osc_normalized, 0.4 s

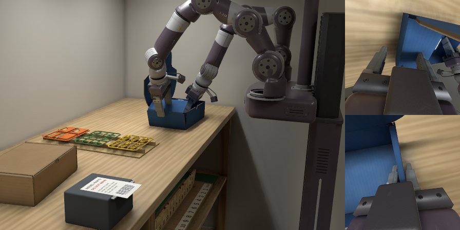R 446 -158 23, 48 -15 -87, -8 -99 12, 19. L 457 118 93, -3 -43 -90, -5 -90 44, 74. Base. Camera -68 1620 447, 30 -92 -23, -95 -32 2

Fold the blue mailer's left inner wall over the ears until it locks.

[0.000, 0.000, 0.000, 0.000, 0.000, 0.000, 0.61, -0.014, -0.245, -0.072, -0.012, -0.001, -0.003, -0.47, 0.000, 0.000, 0.000]
